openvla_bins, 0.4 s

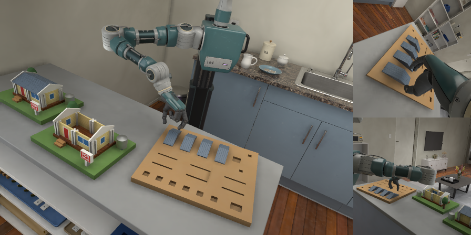R -17 25 1060, -22 91 35, 93 30 -21, 52, tips 15 13 124, 23 80 126, 6 81 126, -10 41 66, -21 39 60. Base. Camera 1538, 15 -84 -53

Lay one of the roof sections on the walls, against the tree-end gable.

134 136 138 127 127 128 138 128 128 128 128 128 128 128 128 128 128 128 128 128 128 128 128 128 128
